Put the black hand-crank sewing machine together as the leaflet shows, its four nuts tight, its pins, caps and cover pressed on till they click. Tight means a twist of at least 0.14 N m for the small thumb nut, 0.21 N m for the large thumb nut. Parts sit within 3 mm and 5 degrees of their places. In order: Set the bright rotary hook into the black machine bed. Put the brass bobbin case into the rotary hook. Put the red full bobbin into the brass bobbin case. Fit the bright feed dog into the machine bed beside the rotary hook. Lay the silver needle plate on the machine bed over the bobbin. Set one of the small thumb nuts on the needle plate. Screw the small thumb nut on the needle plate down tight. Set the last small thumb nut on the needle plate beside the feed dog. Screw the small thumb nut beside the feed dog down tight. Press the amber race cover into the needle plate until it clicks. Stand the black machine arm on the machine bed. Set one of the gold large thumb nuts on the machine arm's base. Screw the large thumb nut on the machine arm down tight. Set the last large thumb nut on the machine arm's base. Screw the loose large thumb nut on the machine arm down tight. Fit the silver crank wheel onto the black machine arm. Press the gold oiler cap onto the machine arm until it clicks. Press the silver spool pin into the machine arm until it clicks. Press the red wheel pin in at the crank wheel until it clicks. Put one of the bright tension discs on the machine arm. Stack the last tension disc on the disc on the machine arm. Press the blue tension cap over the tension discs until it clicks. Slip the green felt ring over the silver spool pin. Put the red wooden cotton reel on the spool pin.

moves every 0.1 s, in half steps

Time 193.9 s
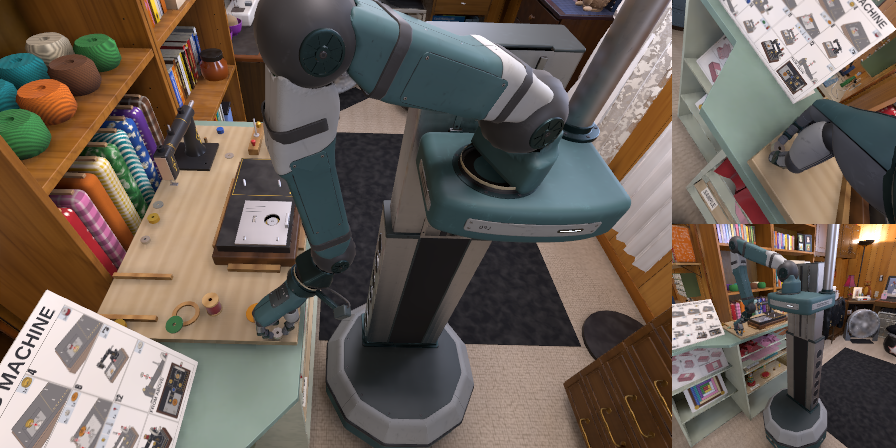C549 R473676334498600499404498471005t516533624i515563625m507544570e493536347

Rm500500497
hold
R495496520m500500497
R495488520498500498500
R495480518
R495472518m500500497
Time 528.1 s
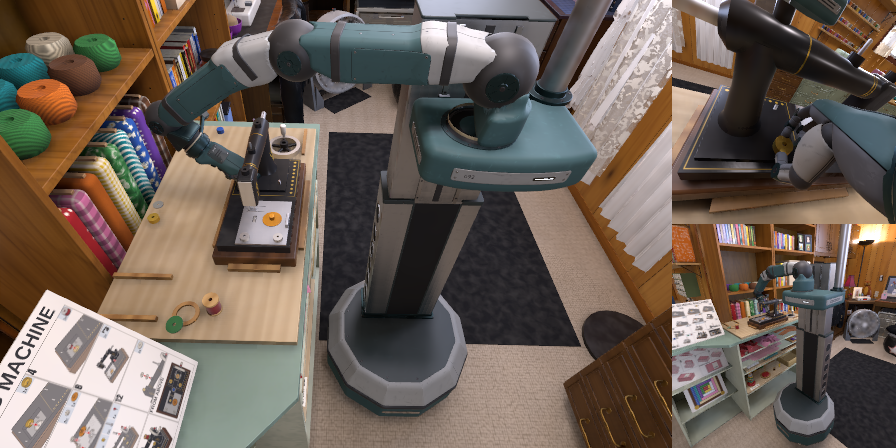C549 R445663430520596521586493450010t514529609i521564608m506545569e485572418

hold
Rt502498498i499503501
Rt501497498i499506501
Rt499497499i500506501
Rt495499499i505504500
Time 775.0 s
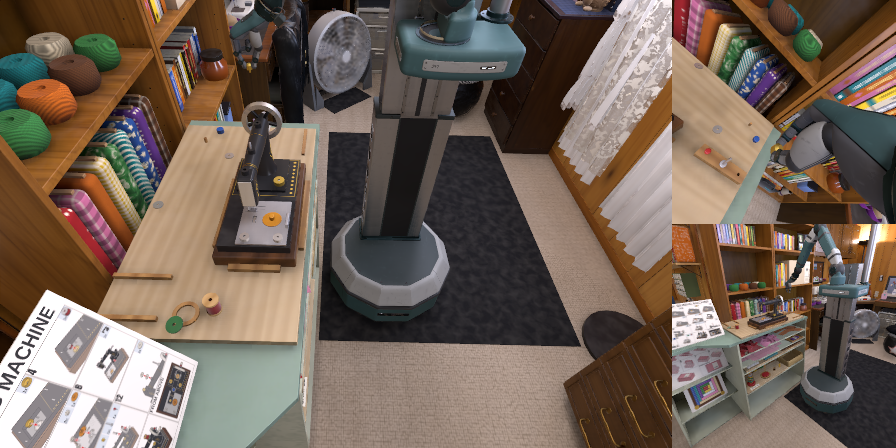C549 R445618502498600501400498503001t514535624i516559626m507545563e529498501

R510470392500476498500
R510486386500474498500t509536481
R510490384500474500500
R509490382498474500500
R511492380498476500500
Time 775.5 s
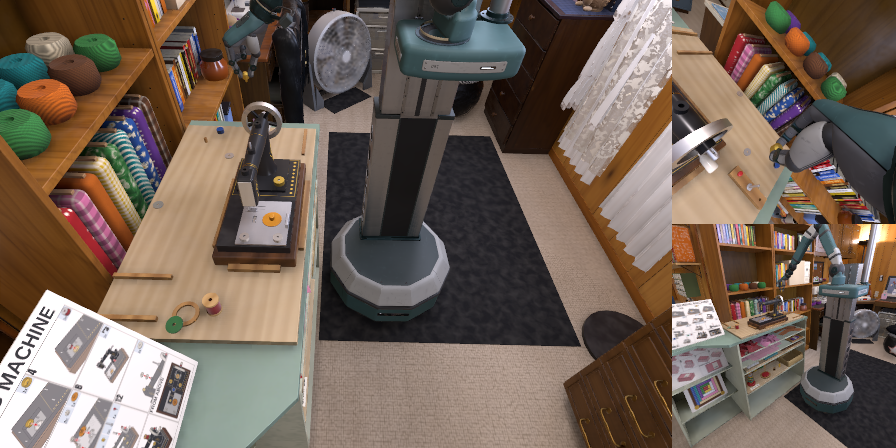C549 R447613474498600502402499481002t517535624i516559626m507545563e534496492

R513492380498476500500
R513492378498474500500
R511492380500476500500t501535482
R511494380500476500500
R511494380498476500500
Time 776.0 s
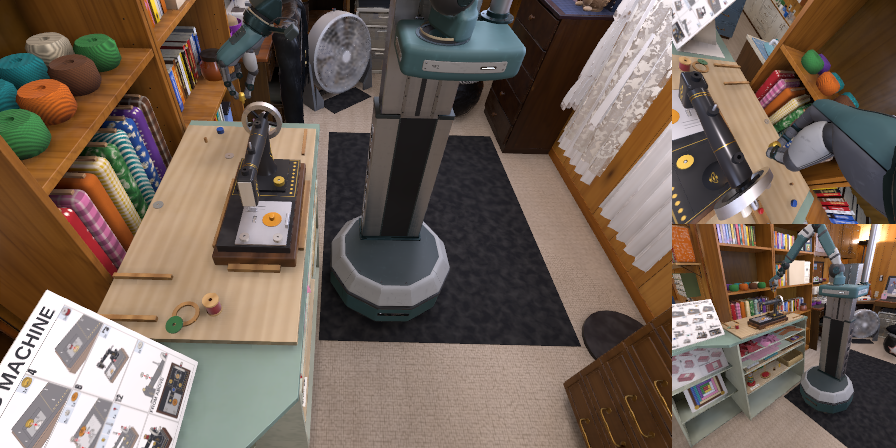C549 R449610445498600501408499460000t522536624i516558626m507545563e534497483

R513492380498478500500t498535482
R515492380498478500500
R515492382498480500500t497534482i508463478
R514496386498480500500
R514506390498482500500
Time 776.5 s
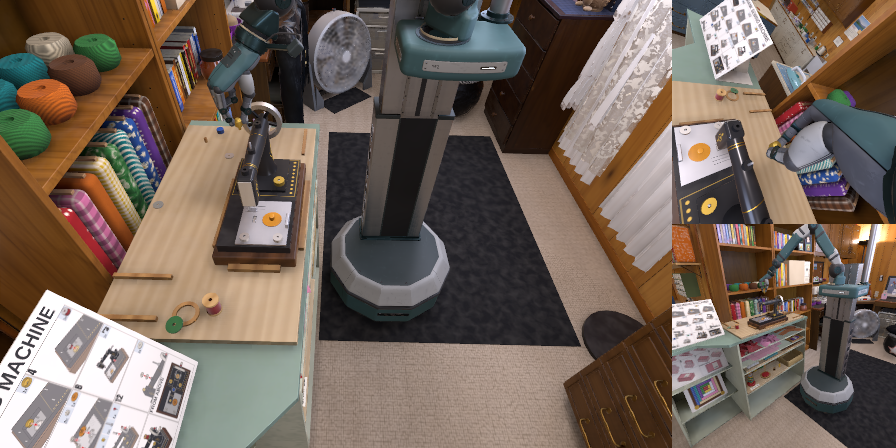C549 R452608415498600501418499443001t522536624i516559626m507545563e532501472

R512522412498486500500
R509544446498492502500t496534483i508462478
R506552478498496502500
R502544494
R502528498500500500500
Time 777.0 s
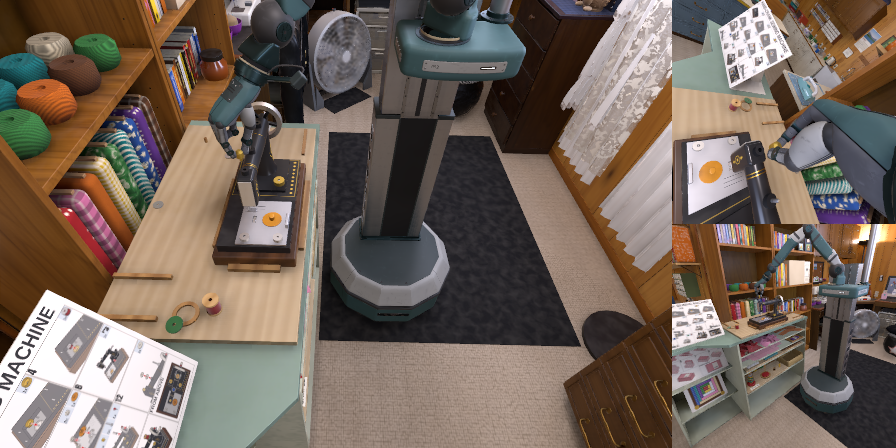C549 R453617403498600500422498437001t519536624i516559626m507545563e528508464

hold
hold
hold
R502500502
hold
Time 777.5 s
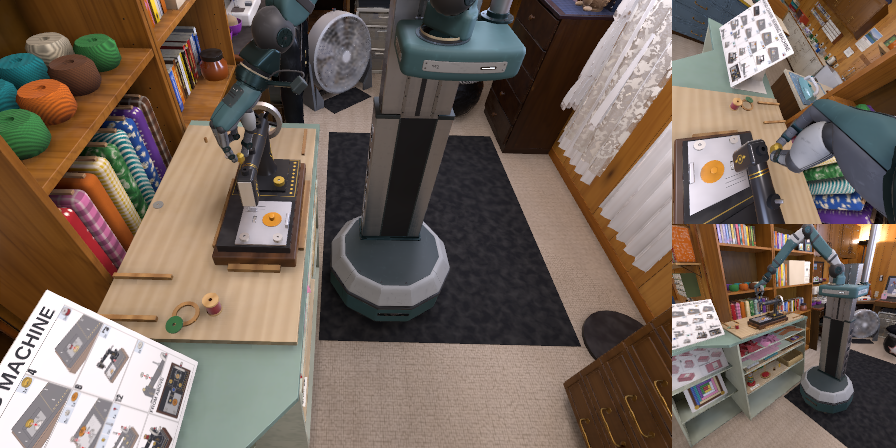C549 R454618402498600500422499437001t515535624i516559626m507545563e527509464

hold
hold
hold
Rt509535483
hold
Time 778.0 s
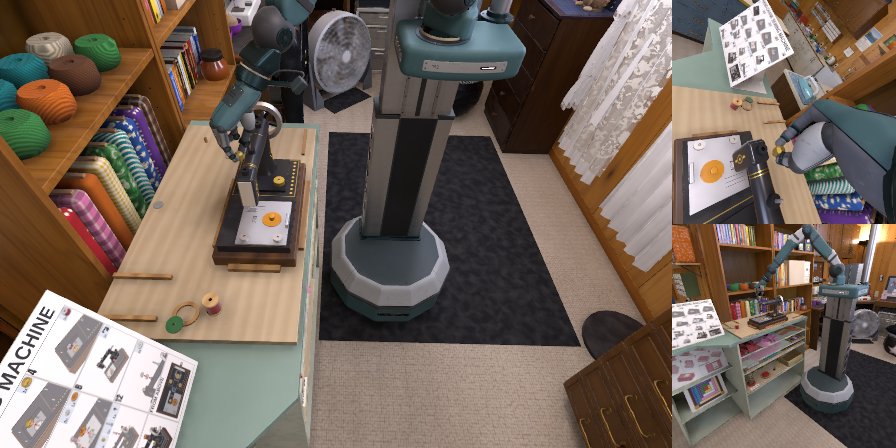C549 R454618403498600500422499438000t504537622i517556625m507545563e527509464

Rt518534484
Rt518529488i505473484
Rt508507498i500500502
Rt507503500i499504504
Rt506486508i496519511m500498512
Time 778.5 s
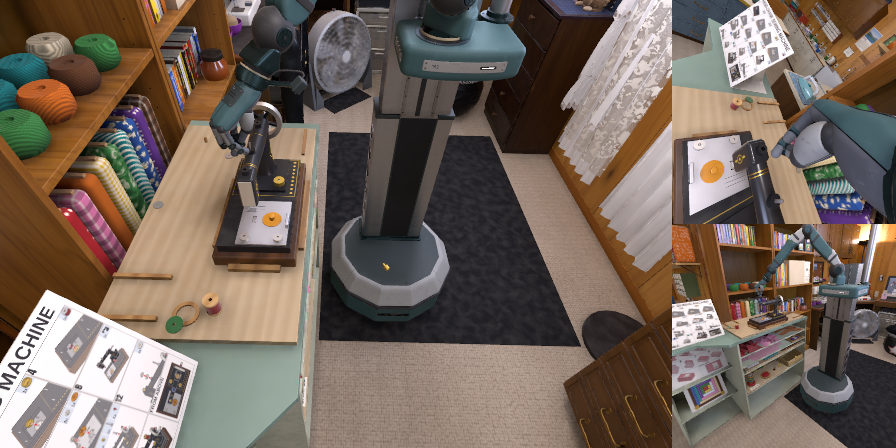C549 R454618403498600500422499438000t510554617i520535616m507545563e527508464

Ri497516509
Rt505487506
Rt506490505
Rt507492504
Rt506493504i499509504m500500499
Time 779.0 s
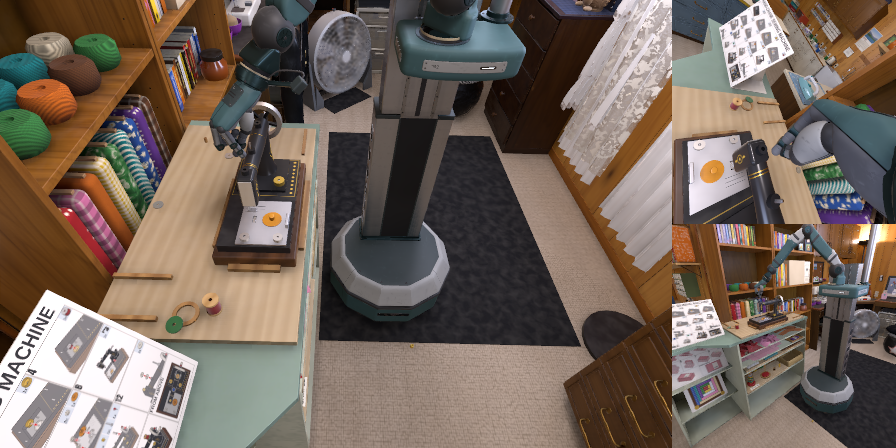C549 R454618403498600500422499438000t508550621i519541622m507543574e527508464

Rt506493503i499509503
Rt506492503i500509503m499500500
hold
Rt505494502i500508503
Ri500508503
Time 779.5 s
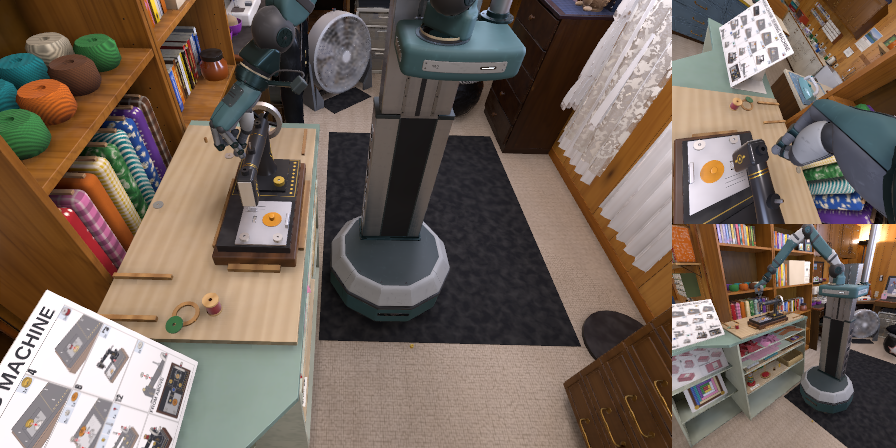C549 R454618403498600500422499438000t508548621i519543623m506543574e527508464

hold
Rt504495502
Ri501506502
Ri501506502
hold
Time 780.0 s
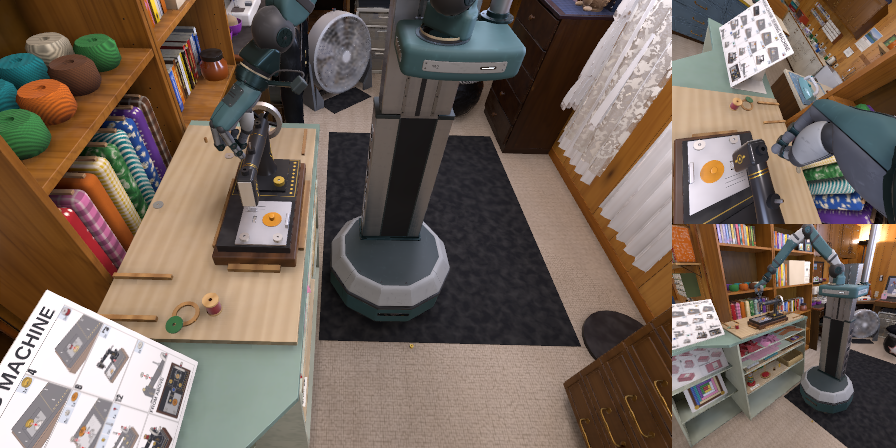C549 R454618403498600500422499438000t509547621i520544623m506543574e527508464

Rt503498501i501504502m501500498
Rm501500497
Rt503498500i501503501
Rt503497501i501504502m500500497
Rm500500499
Rt502498501i501503502m500500499
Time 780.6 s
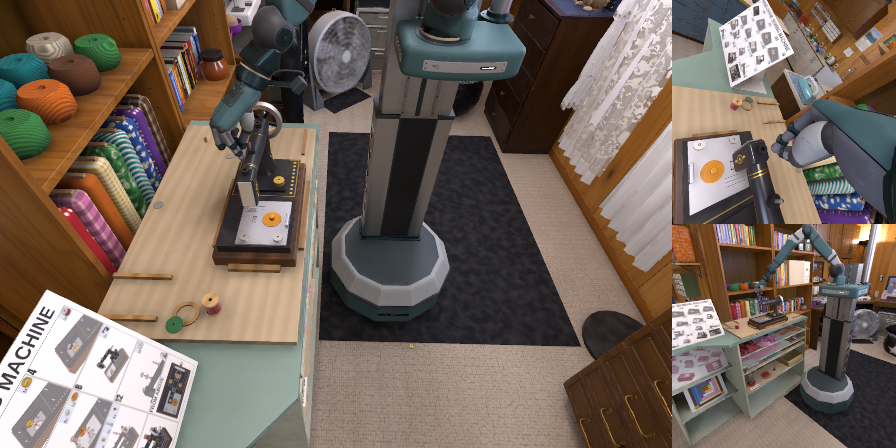C549 R454618403498600500422499438000t509547621i521545623m506543571e527508464

R510492500t502494501i501506502
R520478498500498500500t502485502i500515504m500500502
R538470495500494500500t501477502i498524503m500500504
R556468493502492498500t501479501i499519502
R578474488504490496500t501487501i498516500
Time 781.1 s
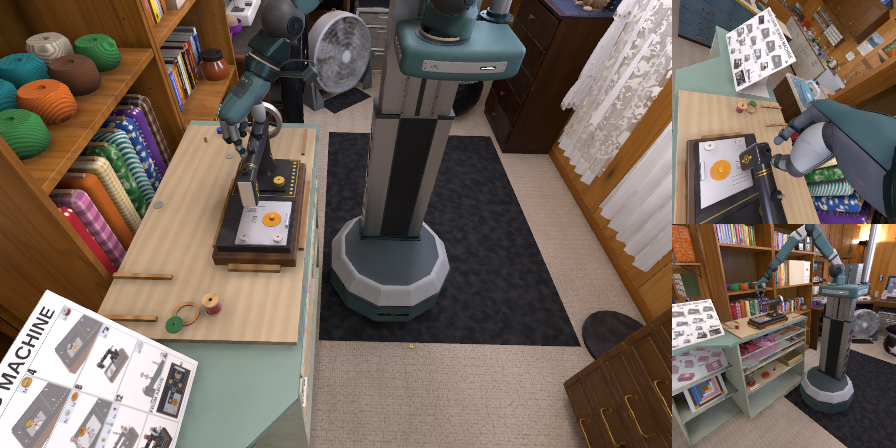C549 R460613402498600500424499435010t511528623i520564627m507543574e533504466

R594482486504486494500t502494501i499507499
R604494486506484494500t502498501i498504499
R608500486506484492500t502500500
R610504484508482492500i498500499
R610506484508480492500t502501500
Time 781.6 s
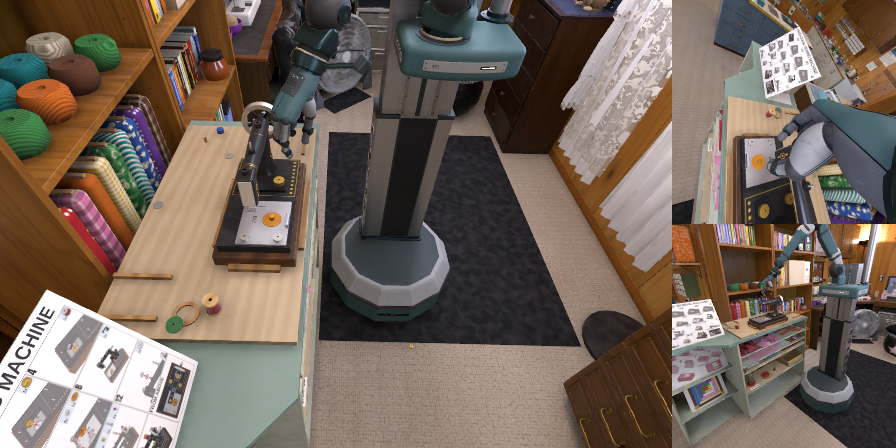C549 R486610399503600505434506425019t513523624i518570626m506543574e544497468

R610506484508480494500i498500500
R612506484508480494500
R614506482508478494500i499500500
R614506482508478494500t501500501i499500500
R612506482508478494500
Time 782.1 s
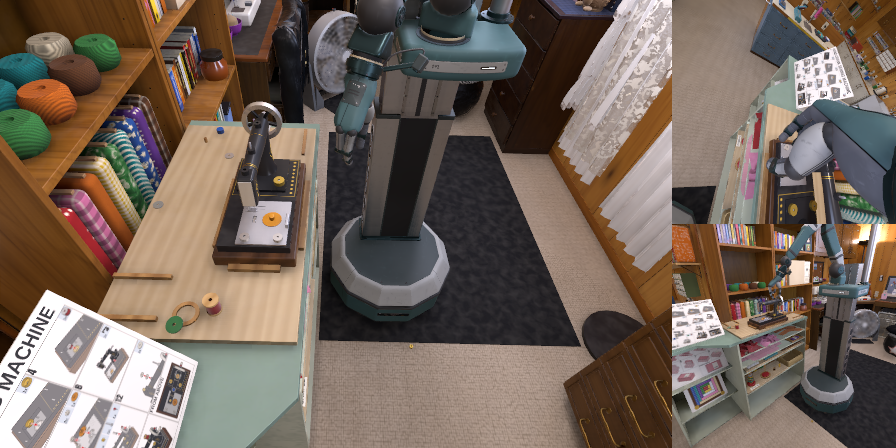C549 R511611396506599512448514415019t514523624i516570626m507543574e554494469

R614506482508476494500
R614506482508474494500
R614508484508474496500
R614508484508474496500
R616506482510474496500
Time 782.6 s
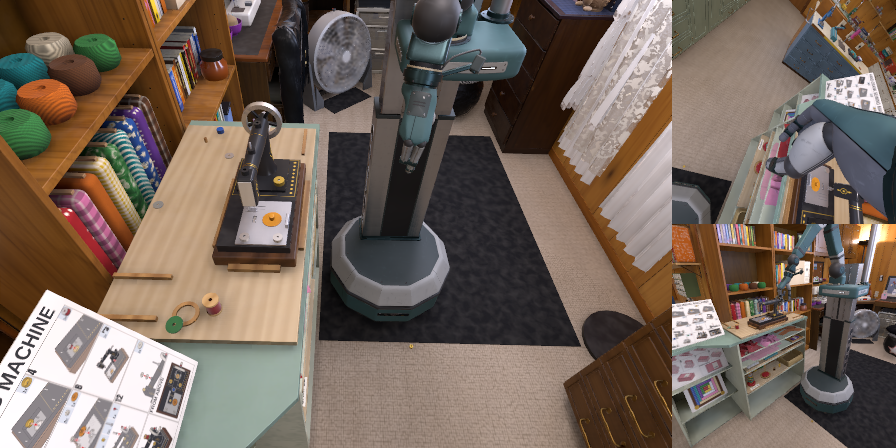C549 R539612393506598521469522407019t515523625i515571626m507543574e562493468

R616506482510474496500
R616506482508472498500
R612506484508474498500
R606506486508476498500
R594504488508478498500
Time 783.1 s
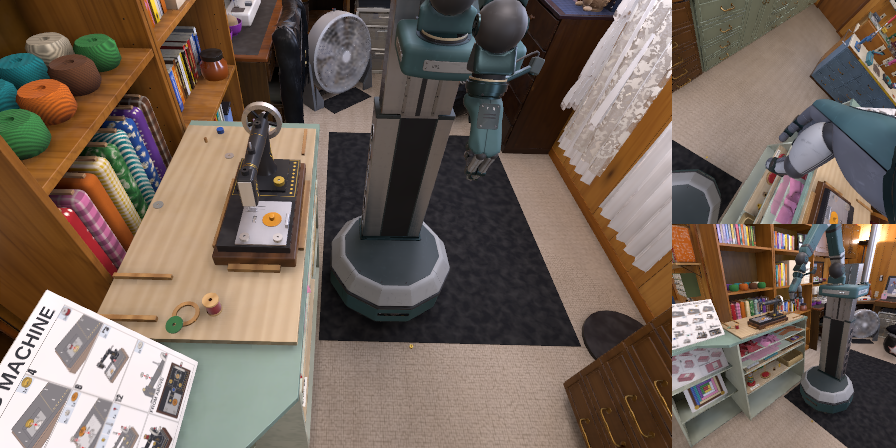C549 R569613389501595530494530405019t515523625i515571626m507543574e570494464

R578504490506482500500
R560504493504486500500
R542504495502492500500
R524502497502496500500
hold
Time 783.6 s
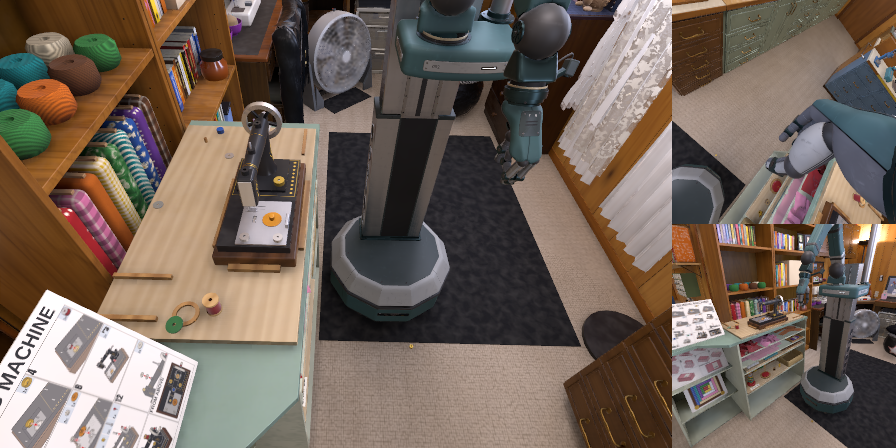C549 R582614387498594534505534406019t515523625i515571626m507543574e575495461

hold
hold
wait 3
R496502502
hold
hold
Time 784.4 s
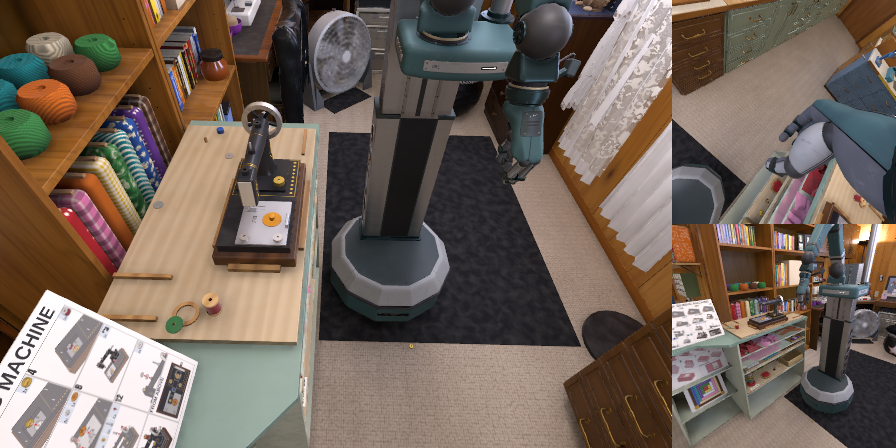C549 R583614387498594534505534406019t515523625i515571626m507543574e575495461

hold
R498502500
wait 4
B499500500
B491500500
R498502502 B479500500
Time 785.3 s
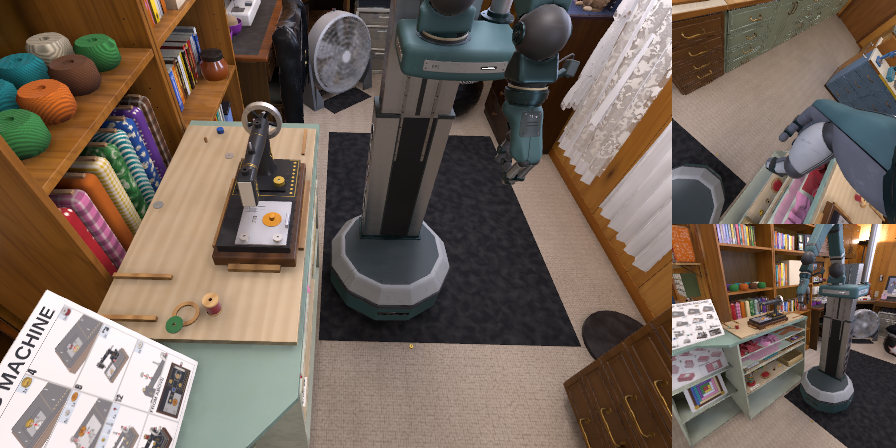C549 R583614388498594535505535406019t515523625i515571626m507543574e575495462

B465500499
B454500499
B444500499
B438500498
B435500498
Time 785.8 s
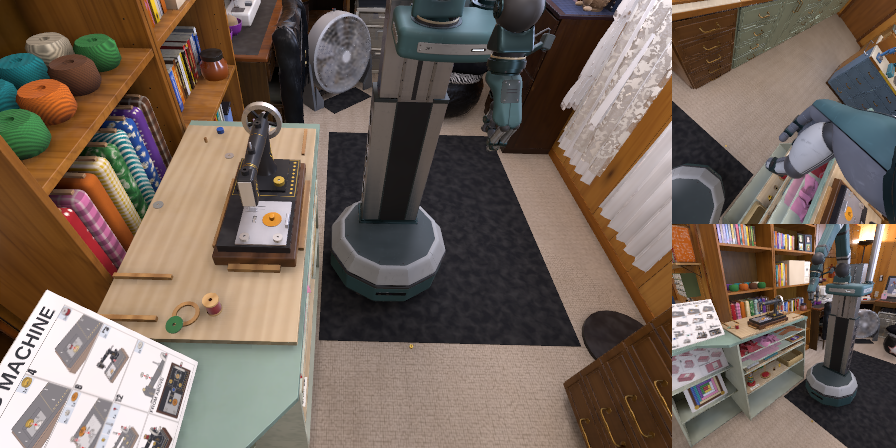C549 R583614416498594534505534406019t515523625i515571626m507543574e575495487

B435500498
B438500499
B444500499
B452500499
B463500499
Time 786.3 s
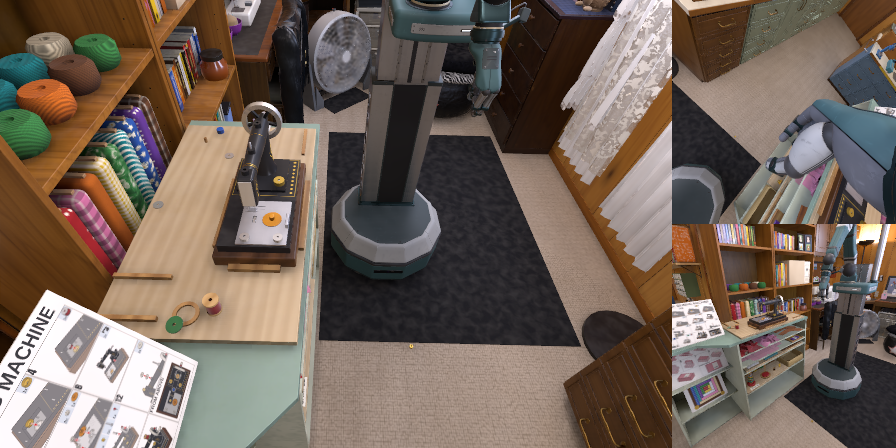C549 R583614446498594534505534406019t515523625i515571626m507543574e575495517

B476500499
hold
hold
hold
hold
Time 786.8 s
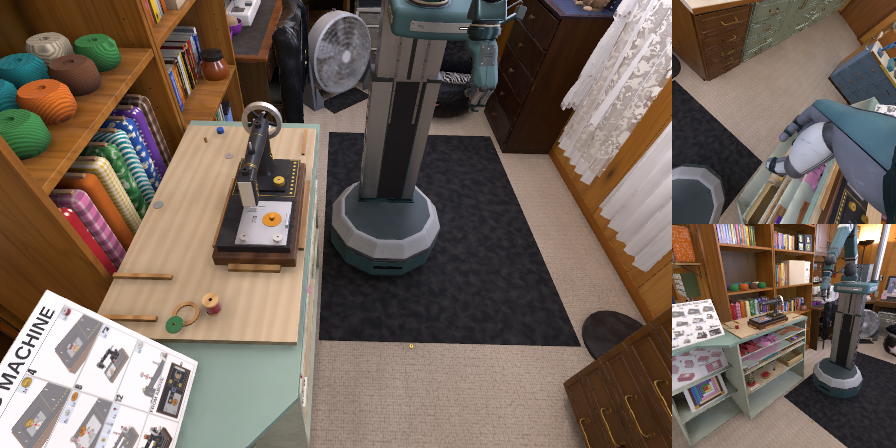C549 R583614449498594535504535406019t515523625i515571626m507543574e576495523

hold
hold
hold
hold
hold
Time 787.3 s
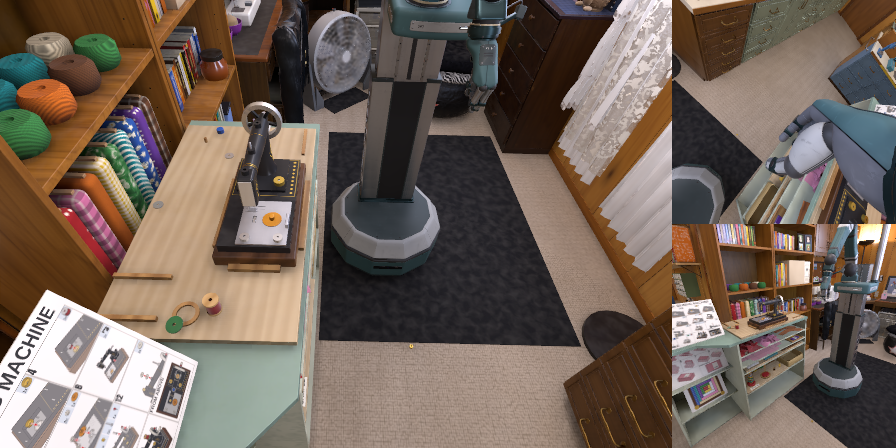C549 R583614449498594534504534406019t515523625i515571626m507543574e576495523

hold
hold
R498504502
R498510500e500506504
R498516500e500514504
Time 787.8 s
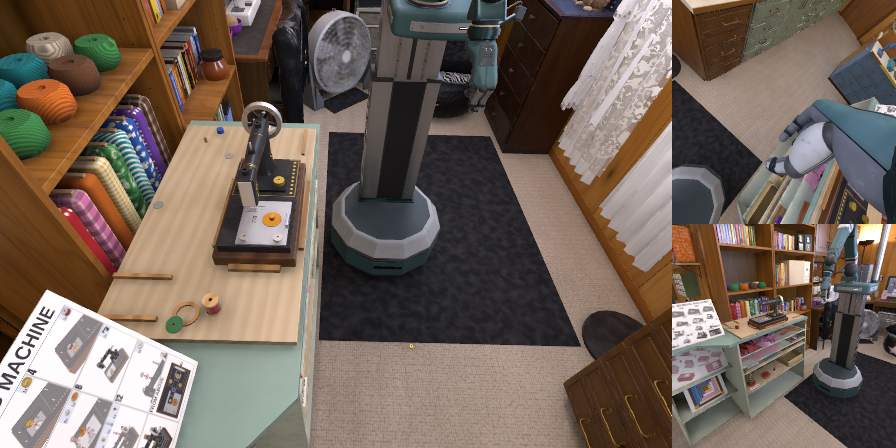C549 R583615449498594534504534406019t515523625i515571626m507543574e576496523

R498524500e500522504
R498530500e500528504
R498540502e500536504
R498546500e500540502
R498552500e500544498
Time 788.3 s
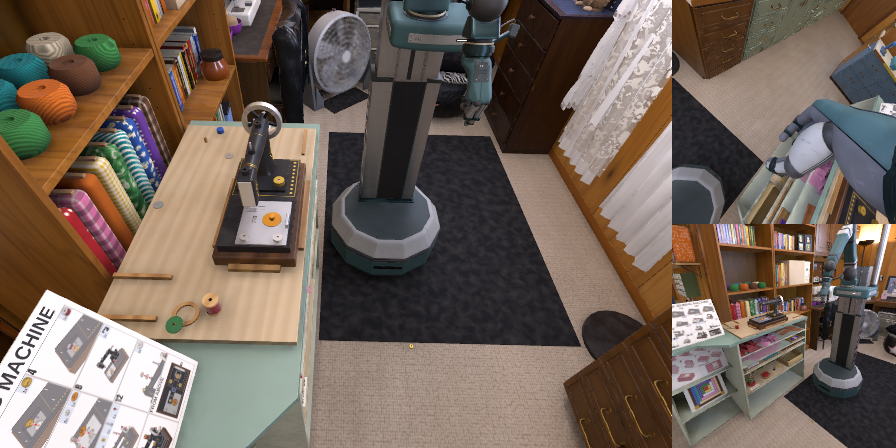C549 R583625449498594534504534406019t515523625i515571626m507543574e576504523

R498554500e500544498
R500552502e500544500
R500546502e500542504
R498542502e500540506
R498542500e500540506
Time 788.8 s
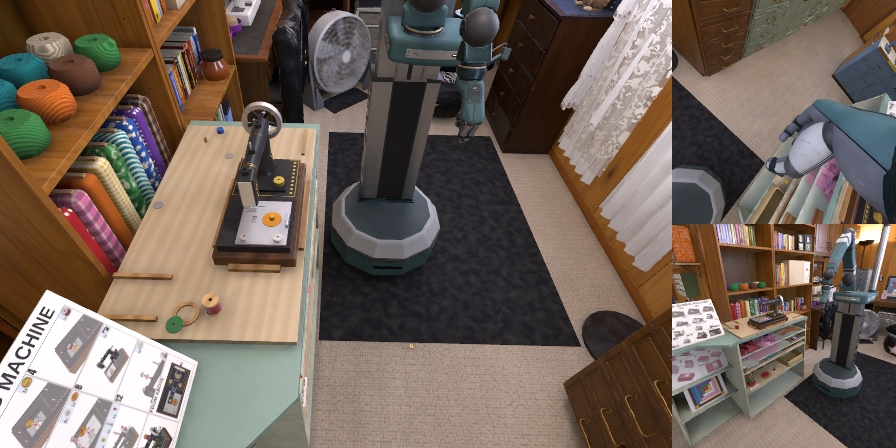C549 R583636449498594534504534406019t515523625i515571626m507543574e576516522

R498544500e500542504
R498548500e500542502
R498544502e500540504
R498542502e500540506
R498544500e500542504
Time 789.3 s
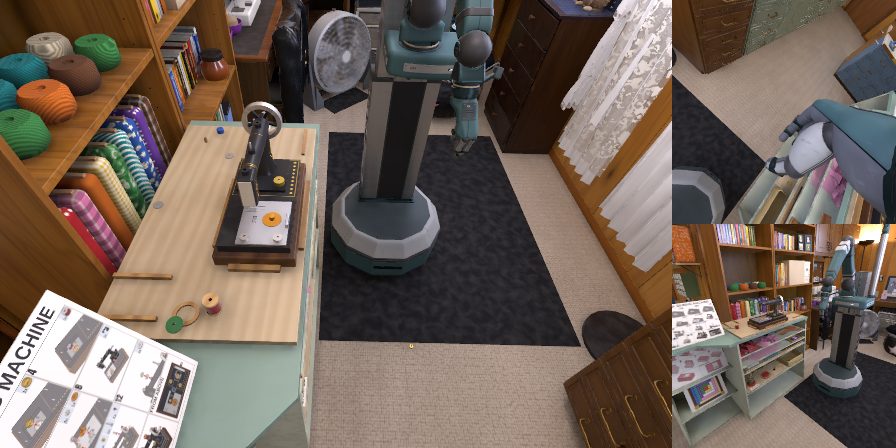C549 R583648450498594534504534406019t515523625i515571626m507543574e576527522

R498544500e500542504
R500546500e500542502
R500546500e500540504
R498544502e500540504
R498542502e500540506
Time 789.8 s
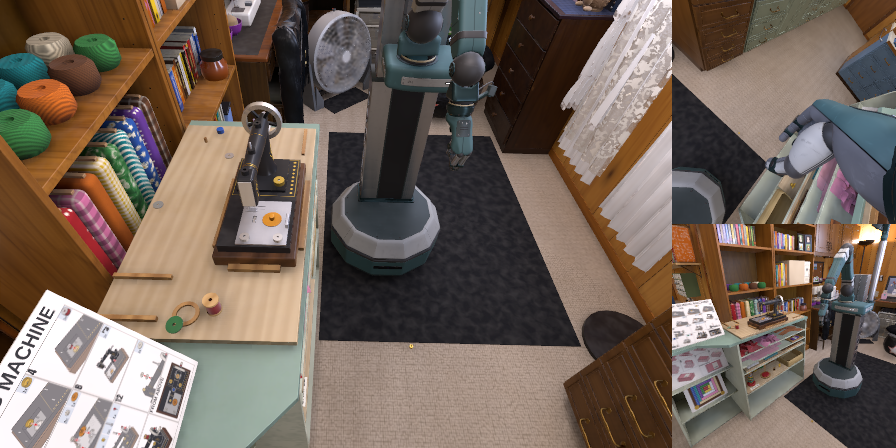C549 R583659449498594534504534406019t515523625i515571626m507543574e576539522

R498544500e500540504
R498544500e500540504
R498542500e500540506
R500544502e500540506
R500546502e500542504
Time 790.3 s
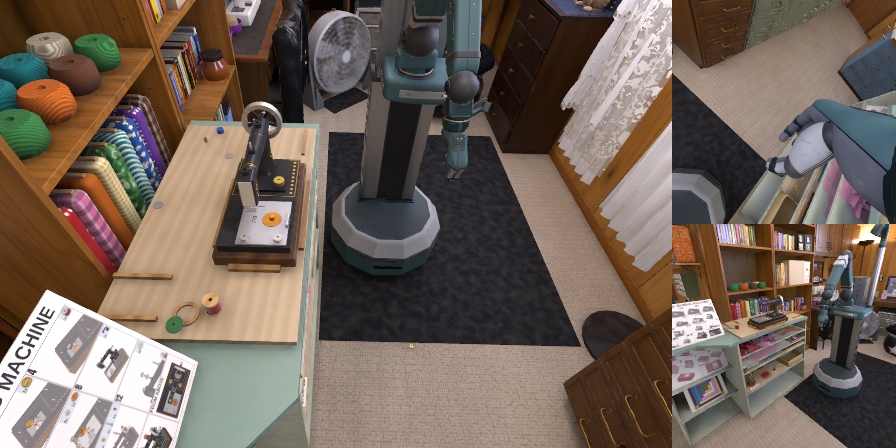C549 R583671450498594534504534406019t515523625i515571626m507543574e576550522

R498546500e500542504
R498548500e500542502
R498546500e500540502
R498542500e500538504
R498540500e500540506
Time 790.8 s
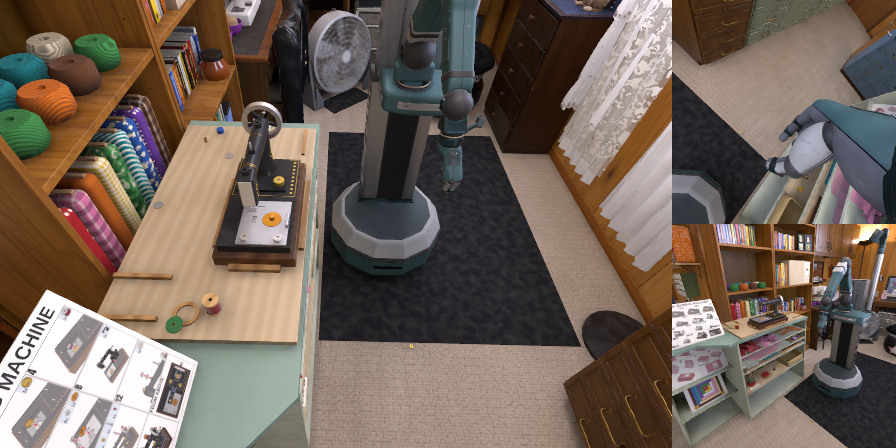C549 R583682449498594534504534406019t515523625i515571626m507543574e576561522

R500544500e500540506
R500544502e500542504
R498546502e500540504
R498542500e500540504
R498538500e500538508
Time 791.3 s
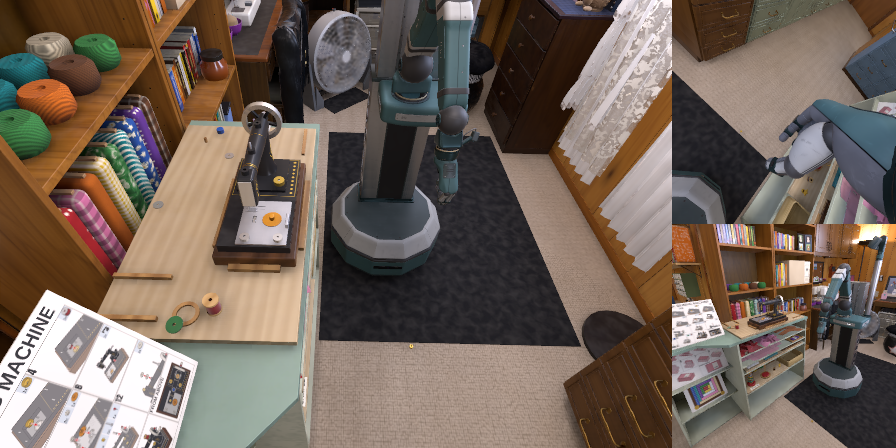C549 R583693449498594534504534406019t515523625i515571626m507543574e576572522

R500530500e500534512
R500522502e500524510
R498512500e500512506
R498506500
hold
hold
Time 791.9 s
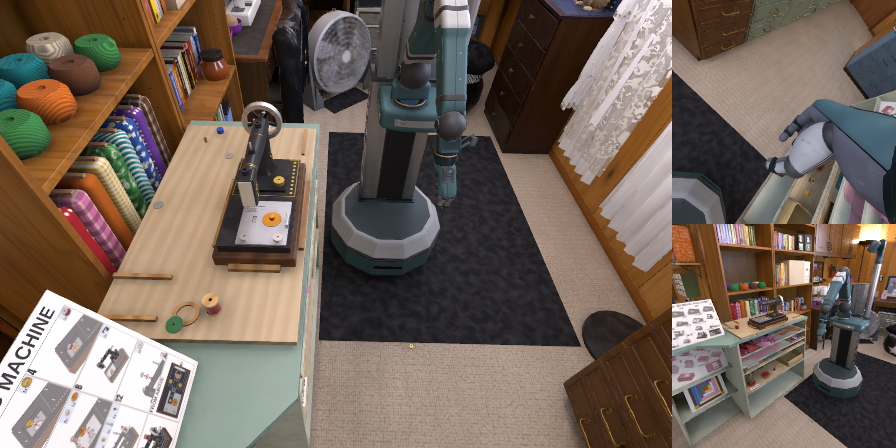C549 R583696449498594534504534406019t515523625i515571626m507543574e576578523

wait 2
R498508500
R498516500e500512504
R498524500e500522506
R500532502e500530506
R500538500e500534504
